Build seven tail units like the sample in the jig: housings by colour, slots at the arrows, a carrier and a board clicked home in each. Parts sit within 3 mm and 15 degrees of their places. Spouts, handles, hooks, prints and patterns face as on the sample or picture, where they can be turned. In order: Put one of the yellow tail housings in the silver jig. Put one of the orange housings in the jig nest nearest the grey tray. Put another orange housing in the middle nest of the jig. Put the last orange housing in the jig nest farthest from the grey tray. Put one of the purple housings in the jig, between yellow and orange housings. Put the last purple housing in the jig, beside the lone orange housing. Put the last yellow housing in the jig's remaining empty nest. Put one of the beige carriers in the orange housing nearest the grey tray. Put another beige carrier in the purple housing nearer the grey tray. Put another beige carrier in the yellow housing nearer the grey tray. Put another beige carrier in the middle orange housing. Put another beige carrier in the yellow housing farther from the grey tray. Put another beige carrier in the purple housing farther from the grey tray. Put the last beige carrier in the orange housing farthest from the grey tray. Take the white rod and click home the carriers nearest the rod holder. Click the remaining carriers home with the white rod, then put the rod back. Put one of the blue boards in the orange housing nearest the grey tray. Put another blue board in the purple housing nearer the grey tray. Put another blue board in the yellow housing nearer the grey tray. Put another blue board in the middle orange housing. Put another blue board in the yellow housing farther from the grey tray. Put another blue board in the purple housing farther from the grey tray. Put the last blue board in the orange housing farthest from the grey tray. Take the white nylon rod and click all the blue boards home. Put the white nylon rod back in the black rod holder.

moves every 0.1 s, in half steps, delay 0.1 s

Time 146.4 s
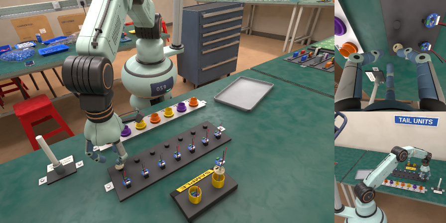C535 R454595339492599506486505401034t500475646i522513647m478512647e471498414

R512498490490500490500
hold
hold
hold
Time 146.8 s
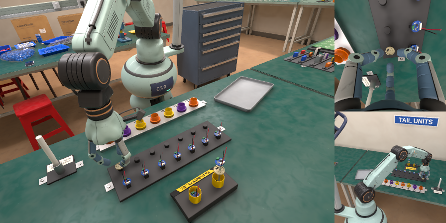C535 R457595337499600500486499401034t500475646i522513647m478512647e470496415

R500514500
R500526500
R500528500
R500522500
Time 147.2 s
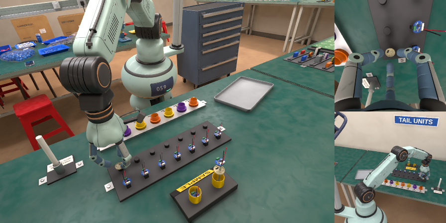C535 R457598337500600500486500401034t500475646i522513647m478512647e470498414

R500516500
R500510500
R500506500
hold
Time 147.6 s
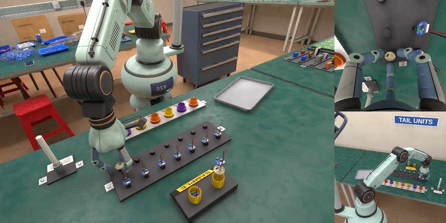C535 R457601337500600500486499401034t500475646i522513647m478512647e470499414

hold
Rt500505500i495497500m505497500
hold
Rm505497500
